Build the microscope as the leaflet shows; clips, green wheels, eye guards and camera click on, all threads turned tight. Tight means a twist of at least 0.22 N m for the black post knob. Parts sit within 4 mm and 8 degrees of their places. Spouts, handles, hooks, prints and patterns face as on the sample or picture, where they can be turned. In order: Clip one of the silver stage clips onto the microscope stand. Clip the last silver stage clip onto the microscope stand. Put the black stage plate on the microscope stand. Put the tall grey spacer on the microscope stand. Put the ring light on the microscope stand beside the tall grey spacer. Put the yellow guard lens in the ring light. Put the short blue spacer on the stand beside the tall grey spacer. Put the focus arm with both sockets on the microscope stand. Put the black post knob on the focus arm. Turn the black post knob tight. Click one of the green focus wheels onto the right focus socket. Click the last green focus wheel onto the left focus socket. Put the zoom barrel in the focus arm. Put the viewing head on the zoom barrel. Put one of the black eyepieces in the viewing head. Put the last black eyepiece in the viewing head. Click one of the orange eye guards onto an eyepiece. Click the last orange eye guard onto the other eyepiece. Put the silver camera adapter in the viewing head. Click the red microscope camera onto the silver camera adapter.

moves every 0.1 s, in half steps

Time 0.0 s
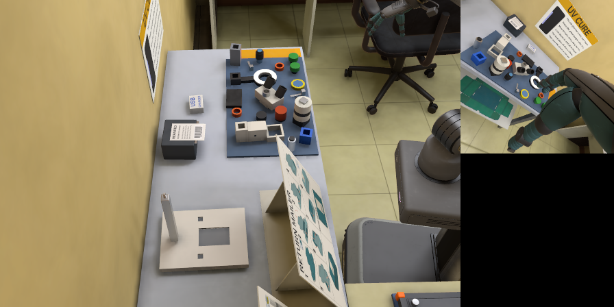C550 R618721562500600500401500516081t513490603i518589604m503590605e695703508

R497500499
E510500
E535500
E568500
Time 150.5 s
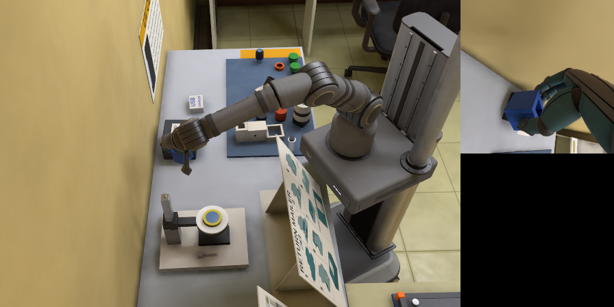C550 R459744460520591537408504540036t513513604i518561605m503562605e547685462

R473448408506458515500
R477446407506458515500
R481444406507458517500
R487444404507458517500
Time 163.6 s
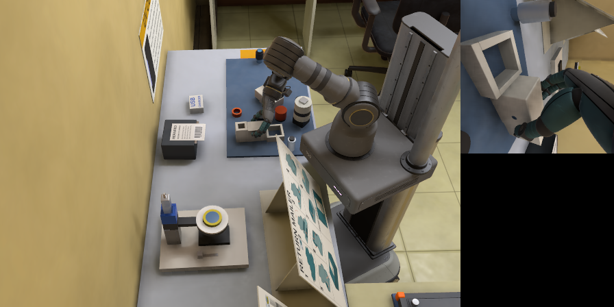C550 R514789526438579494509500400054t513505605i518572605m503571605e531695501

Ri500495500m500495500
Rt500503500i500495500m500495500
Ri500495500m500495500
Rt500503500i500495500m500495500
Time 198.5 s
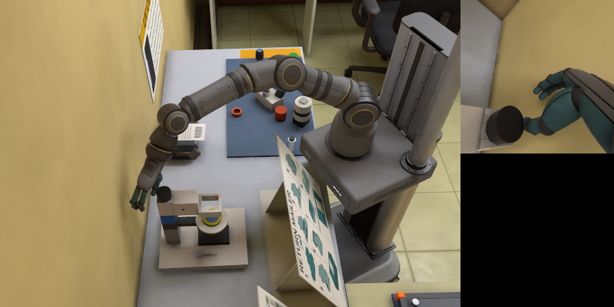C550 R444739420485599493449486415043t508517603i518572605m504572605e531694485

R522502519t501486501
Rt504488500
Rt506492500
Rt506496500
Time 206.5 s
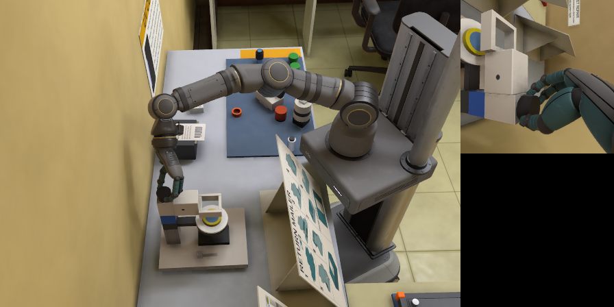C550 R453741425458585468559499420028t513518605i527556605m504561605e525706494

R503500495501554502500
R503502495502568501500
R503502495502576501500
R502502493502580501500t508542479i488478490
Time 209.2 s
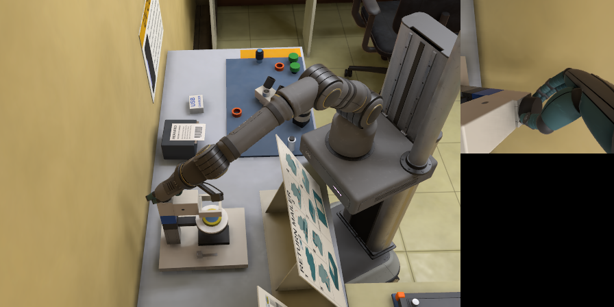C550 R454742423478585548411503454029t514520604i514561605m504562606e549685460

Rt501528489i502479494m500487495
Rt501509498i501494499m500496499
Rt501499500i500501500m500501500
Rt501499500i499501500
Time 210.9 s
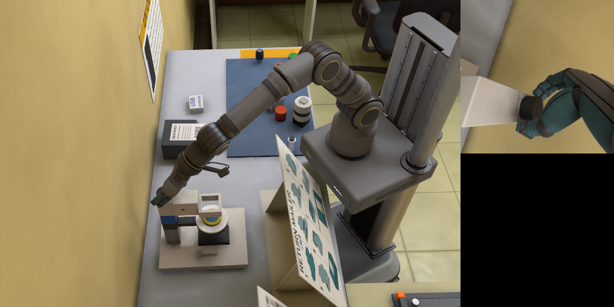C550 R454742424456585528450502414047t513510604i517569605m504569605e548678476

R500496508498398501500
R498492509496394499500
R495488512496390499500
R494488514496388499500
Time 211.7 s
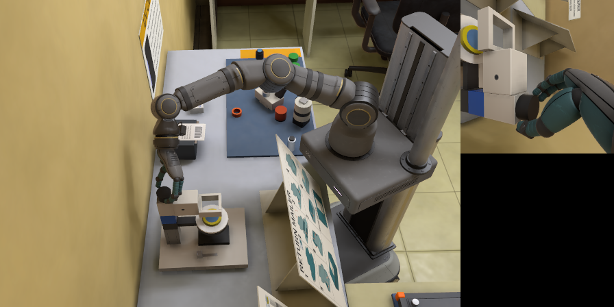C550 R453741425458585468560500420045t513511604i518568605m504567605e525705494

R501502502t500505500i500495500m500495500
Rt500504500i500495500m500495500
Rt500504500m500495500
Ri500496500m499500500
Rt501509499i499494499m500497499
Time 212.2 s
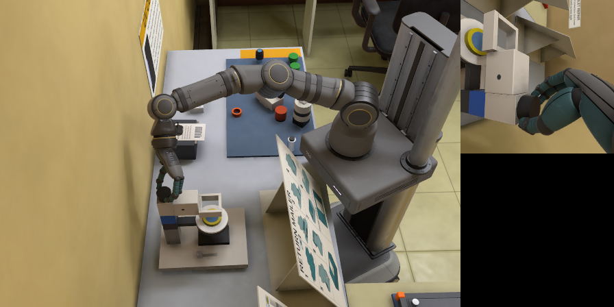C550 R453741425459585467563500422033t513517604i518562605m503562605e524707493

Rt502525493i499484496m500491497
Rt504539484i499475491m501485495
Rt505539482i499473490m501485494
Rt505540481i499472489m501483494
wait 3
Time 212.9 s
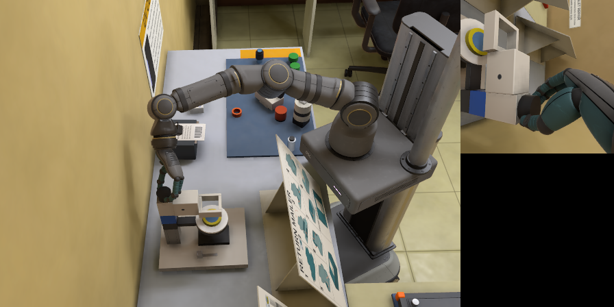C550 R453741425459585467563500422030t513519604i516561605m504561605e524707493

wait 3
R502498499
hold
hold
R501496498500514500500
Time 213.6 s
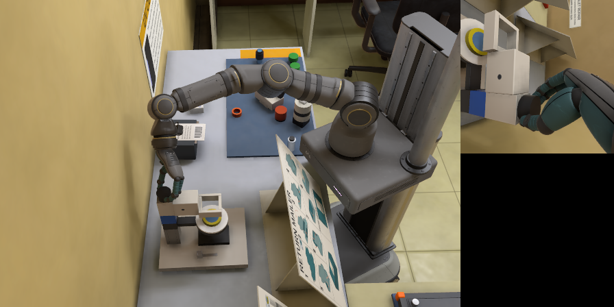C550 R453741425459585467563500422030t513518604i516561605m504561605e524706493

R503496495500532500500
R503496495500554500500
R505498494498568501500
R504498493498576501500t503540480m500484494
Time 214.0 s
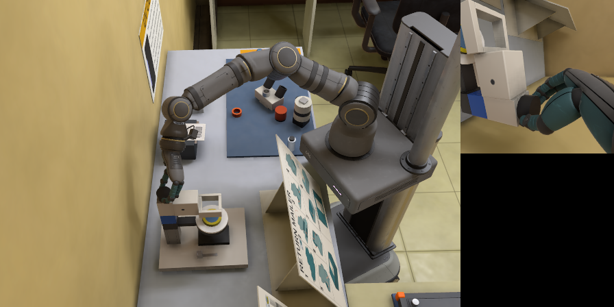C550 R453741425450585483534501406030t513518604i516561605m504560605e529698500

R504498491500580500500
R502498491500580500500
R500500492500580500500
R500500492500580500500
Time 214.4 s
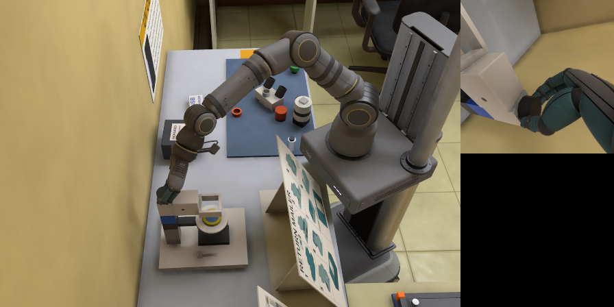C550 R454742425448585509485501401030t511518604i515560605m503560605e540683494

R498498492500580500500
R496496493500580500500
R494496495501580502500
R494494495501580502500
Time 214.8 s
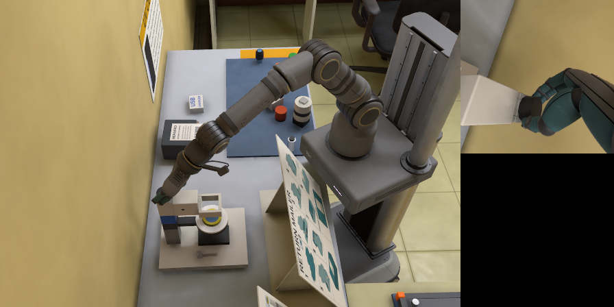C550 R454742424459586531440500420030t509518604i515560605m503561605e549678474

R493494496502580501500e515526415
R493494498502570501500
R496494499503556503500
R498494501501532504500
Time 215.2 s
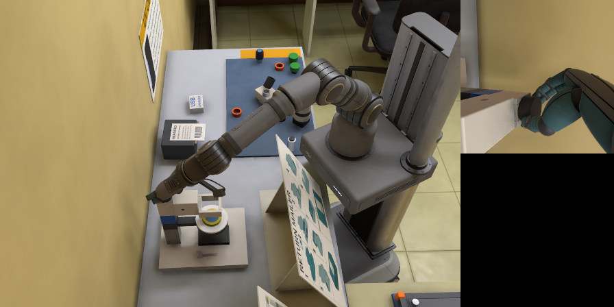C550 R453742424474585545414500450030t510518604i515560605m503561605e551682462

R498494501501516502500
hold
hold
hold
R501494502500504500500
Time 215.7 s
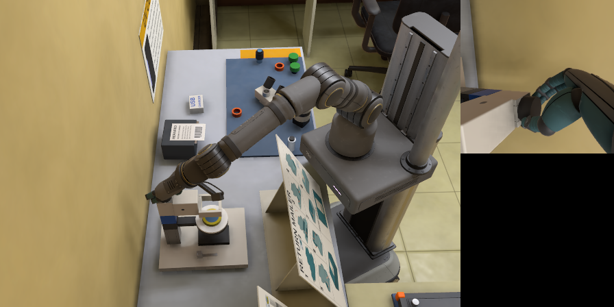C550 R453742424475585546412500453030t510518604i515560605m503560605e550684460

R499494502500514500500
R498494501502524499500t507541480i501473490
R498494501502528499500
R498494501500530500500
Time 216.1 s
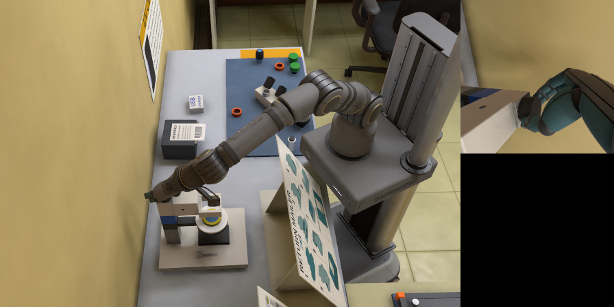C550 R453742424481585549407501463030t510518604i514560604m503560605e549687457

R499494502500528500500
R499494502500528500500
R499494502500528500500
R499494502501530502500
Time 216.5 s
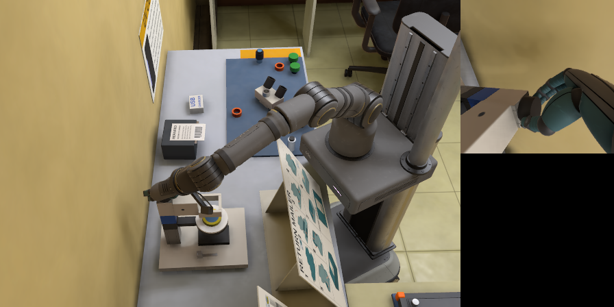C550 R453742423490585552402501479030t511518604i514560605m503560605e546693453

R499494502501530502500
R499494502501524502500
R499494502500514500500
R501494502500506500500
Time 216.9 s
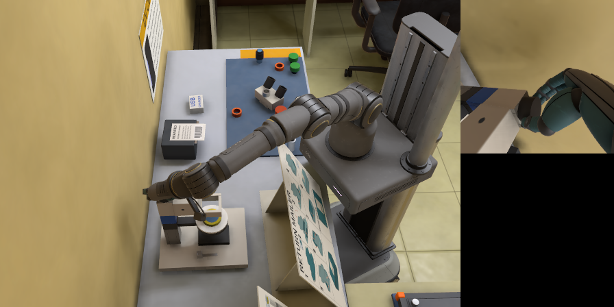C550 R453742423497585553400500493030t510517604i514560605m503560605e543700451

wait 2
Rt505533488i503477492m500488496
Rt502512498i502493499m500496499
Rt500499500i499500500m500501500
Ri497501500
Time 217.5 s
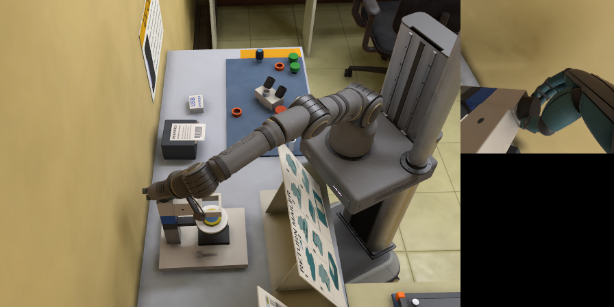C550 R452741423497585553400500494033t511516605i516560605m503561606e543700451

Rt499499500i498502500m500502500
Rt500499500i499502500m500502500
Rt500495500i500506500m500505500
Rt501493500i501510500m500508500
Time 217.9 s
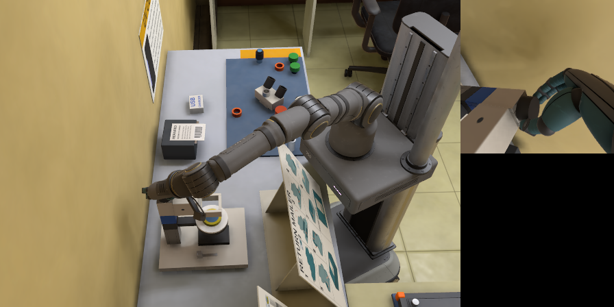C550 R453741423497585553400500494038t510513605i514564605m503564606e543701451

Rt502495500i503509500m501505500
Rt502498500i503503500
R501500502500498500500i502498500
R501500502500482500500t501501500i501497500
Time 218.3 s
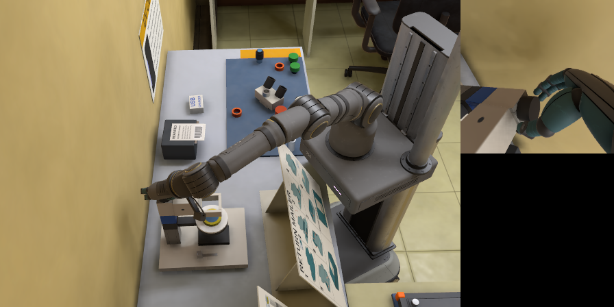C550 R453741423497585553400500494049t512509605i517571605m504569606e543700451

R503498503500462500500
R506498505500434500500
R508498506500416500500
R509500508499404498500
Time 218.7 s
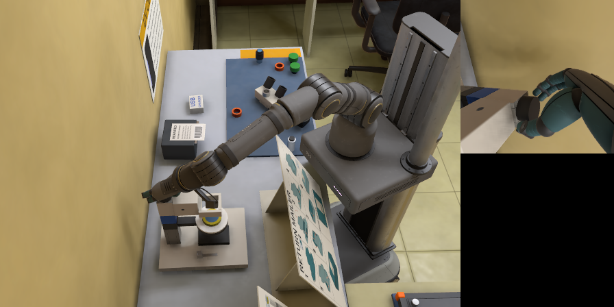C550 R453741424479585549408500461047t513510605i517569605m504569606e549686457

R510502505499402498500
R508502506498402499500
R504502507498404499500
R503500510498406501500
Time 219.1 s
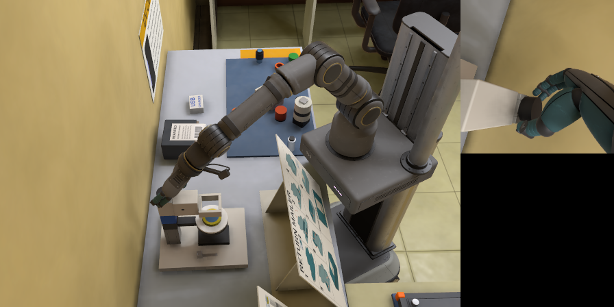C550 R454742424456585529447501415047t513510605i517569605m504569606e549677474

R501498510498408501500
R499492511498418501500
R496490509496430499500t500501500i500498500m500498500
R496492507496454499500t500505500i500495500m500494500
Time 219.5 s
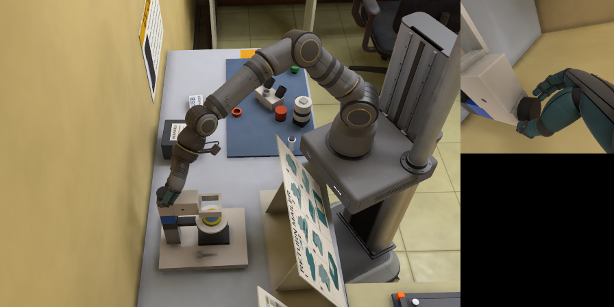C550 R454741424447585504496502400047t513510605i517569605m504569606e539683494

hold
Ri500495500m500494499
Rt500504500i500495500m500494500
Rt500504500i500495500m500494500
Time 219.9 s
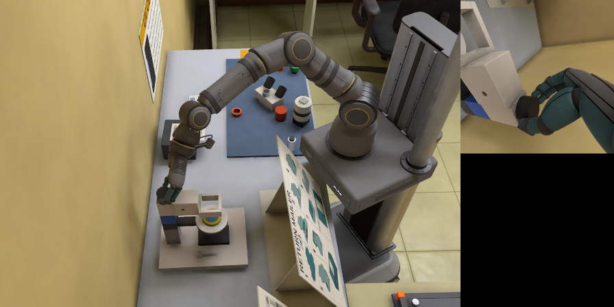C550 R454741425447585497506500400037t513514605i517563605m504563605e537686498

Rt500499500i500495500m499500500
Rt500505499i500498500m500498499
Rt502522494i500488497m500493497
Rt504537486i500478492m500487495
Rt505541481i499473489m500484494
Rt504540482
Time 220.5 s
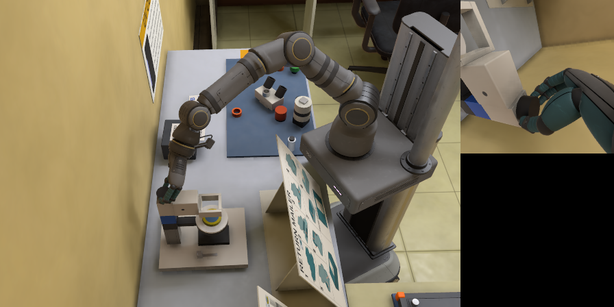C550 R454741425447585497505500400031t513517604i518560605m503561605e537686498

Rt504541481i501472489m501483494
hold
hold
hold
R494498502498504501500
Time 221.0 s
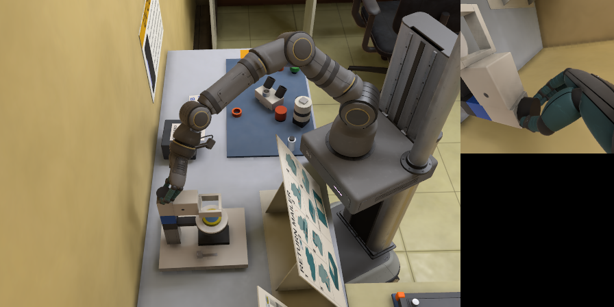C550 R454741425447585498506501400030t512517604i512559604m502560605e537686497

R494498500498514501500
R496498499498524501500
R495498497498532501500
R493498498498534501500
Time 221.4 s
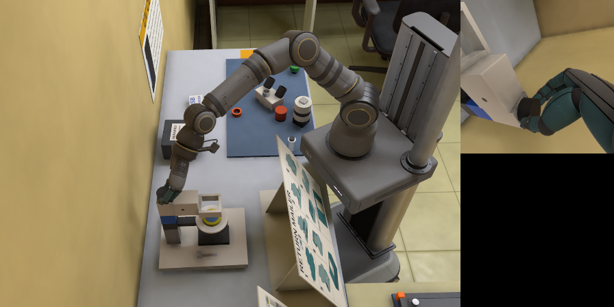C550 R454741424448585503495501400030t511517604i513559605m503560605e539683494

R494498500500534500500
R494498500500534500500
R494498500500534500500
R494496502499532502500
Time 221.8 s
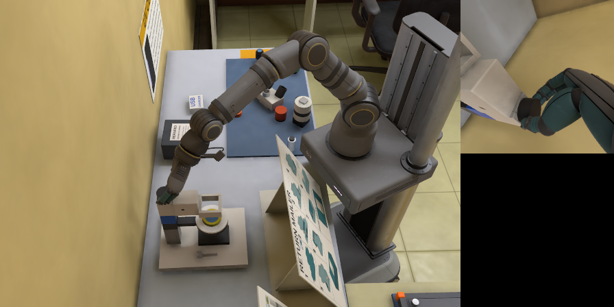C550 R454742424450585513476501403030t510517604i513558604m503560605e544679487

R494496502501526502500
R495496504501518502500
R495496504500514500500
R495496504500514500500
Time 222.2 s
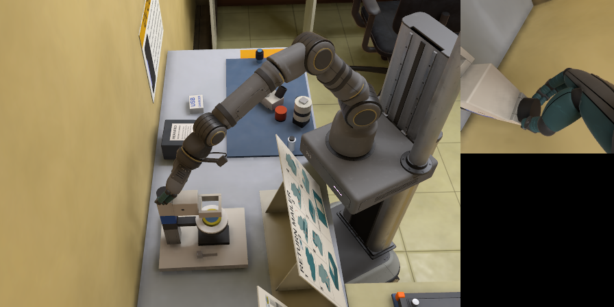C550 R454741424451585519464500407030t509517604i514558604m503560605e546678482

R495496504500514500500
R495496504501514502500
R495496504501514502500
R495496504501514502500
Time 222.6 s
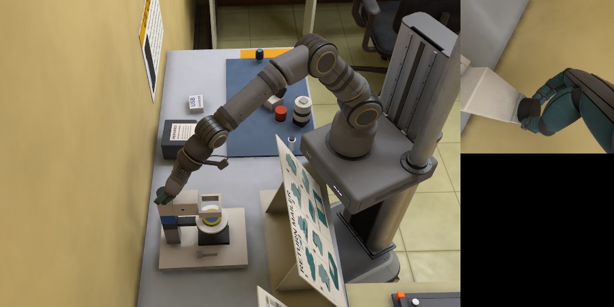C550 R454741424452585522458500409030t509516604i514558604m503560605e548677480

R495496506500514500500
R495496506500514500500
R495496506500514500500
R495496506502514499500
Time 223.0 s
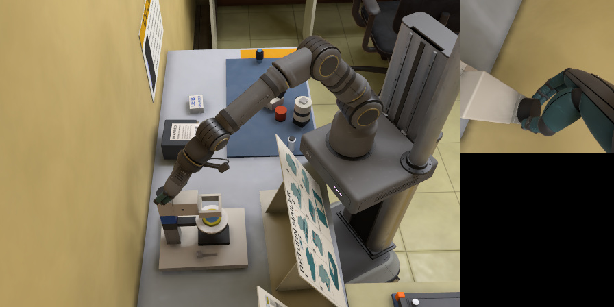C550 R454742424454585525453500412030t509517604i514558604m503560605e549677477

R495496506502514499500
R495496506502514501500
R495496506501514502500
R495498506500514500500
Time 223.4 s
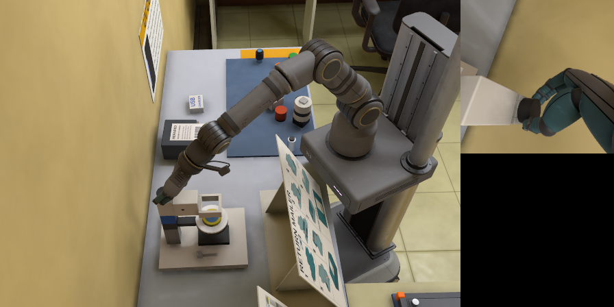C550 R454741423455585528446500416030t507517604i514558604m503560605e550677474

R493496506500514500500t511542480i503475490
R493496506502516499500
R493498506502524499500
R493498506500530500500t513543480m500484494
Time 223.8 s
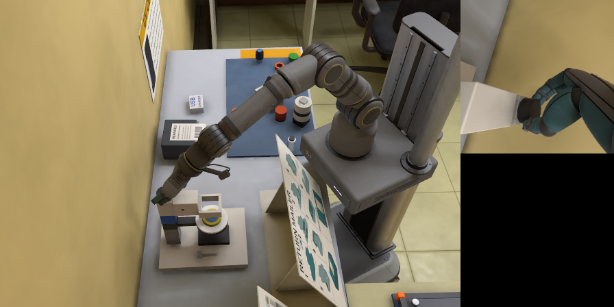C550 R454741423458585531441500420030t507516604i514558604m503560605e551677471

R493496506501534502500
R493496506501536502500
R493496506502536501500
R493496506500534500500
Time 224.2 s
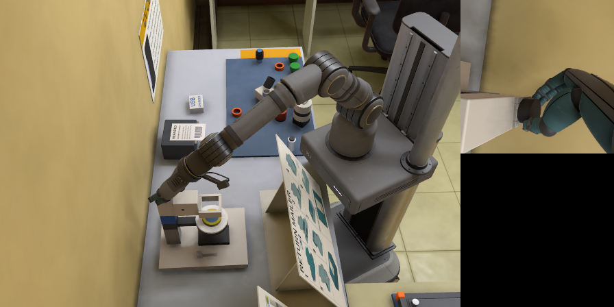C550 R454741423465585539425500434030t506516604i515557604m502560605e552679465

R496496507500528500500
R496496507500522500500t515543479i502476491m501485495
R496496507502518501500
R501498502500498500500
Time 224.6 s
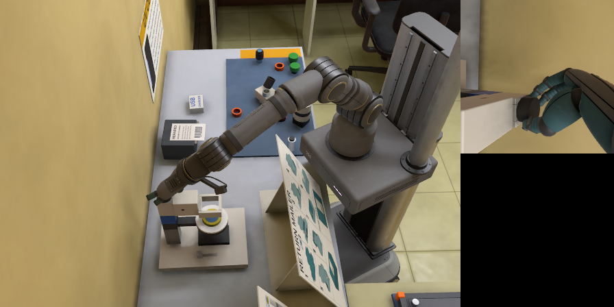C550 R453741423469585543418500442029t507517604i520557604m502560605e552681462

Rt515543479i497478492
hold
hold
Ri500476491
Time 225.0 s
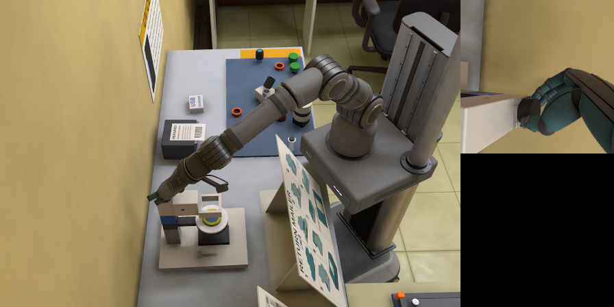C550 R454741423468585541421500438029t511517604i516557604m501560605e552680463

R499500502t510536485i501480493m502488495
R499500502t503514497i499492498m501495499
Rt498499500i496501500m499500500
Rt499499500i498501500m499501500
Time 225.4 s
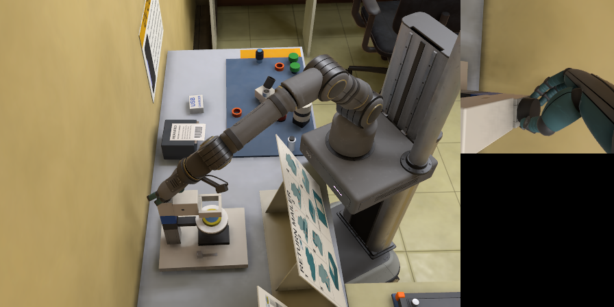C550 R454741423468585541421500439032t510515605i517558605m501561606e552681463

Rt500499500i499502500m500502500
Rt500499500i499502500m500502500
Rt501495499i499505500m500505499
Rt502491499i499513500m501509499
Rt502493500i500514501m502507500
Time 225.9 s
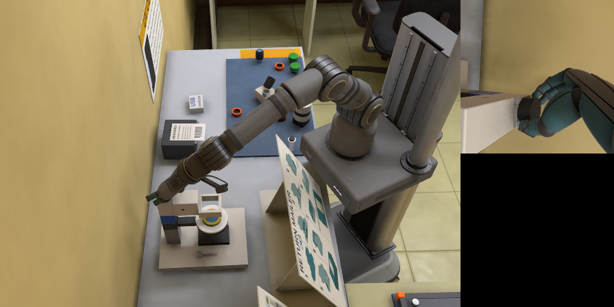C550 R454741423468585541421500439042t511511604i516565605m501566605e552681463

Rt501497500i501508500m502504500
Ri501500500m502500500
Rt500502500i501496500
hold
hold
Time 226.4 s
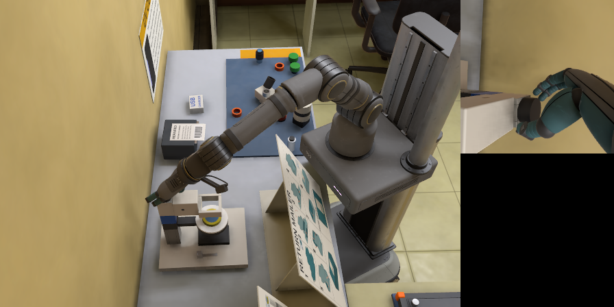C550 R454741423468585541421500439049t512509604i517570605m503570605e552681463

R501486498
R505474494
R506462492
R507460494
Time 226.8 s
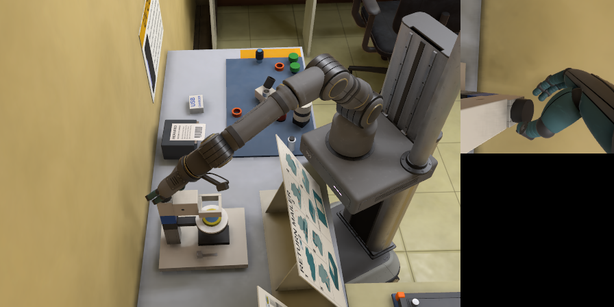C550 R454738422468585541420500439048t512509604i517569605m503570605e553680463

R505466494
R505476496
R503486497
hold
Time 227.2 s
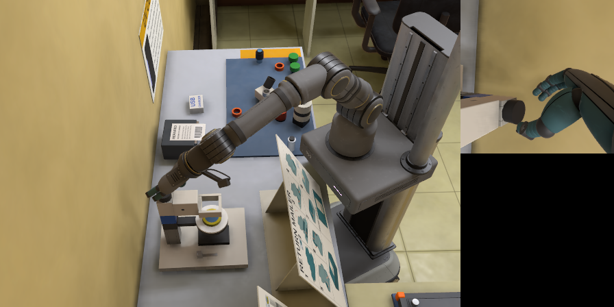C550 R455733421468585541421500439048t512509604i517569605m503570605e553679464

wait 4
R499500502
hold
hold
R499500502i500501500m500499500
Rt500495501i499506501m500491498
Rt500489501i497513500m501475484
Rt501484500i496517499m501470468
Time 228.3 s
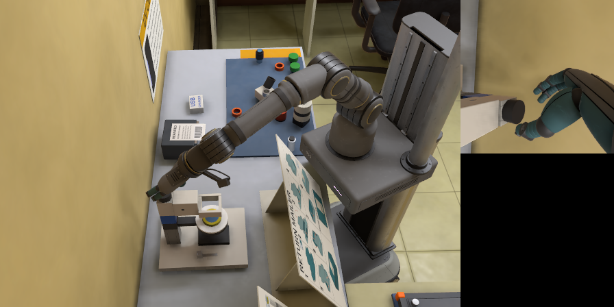C550 R455733421468585541421500439050t512507605i517573606m503565604e553679464

Rt501485499i497514498m502477464
Ri498508498m501490473
hold
Rm500499494
